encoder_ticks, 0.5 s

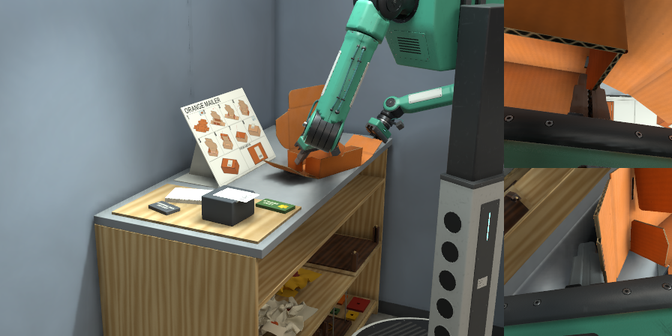R joints 18 34 -46 80 78 -53 8, 503 -153 24, 6 65 -76, -10 76 64, 0. L joints 1 28 -43 103 -11 -64 60, 484 193 47, 58 9 -81, -14 99 1, 2. Torso joints 929. Base. Camera -1298 1628 730, 79 -54 -30, -57 -82 0
2248,2430,1526,2964,2941,1442,2134,0,2059,2362,1564,3220,1926,1317,2733,2,929,0,0,2048

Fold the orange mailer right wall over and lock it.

2249,2411,1523,3030,2922,1436,2208,0,2062,2360,1563,3213,1931,1313,2730,0,928,0,0,2048
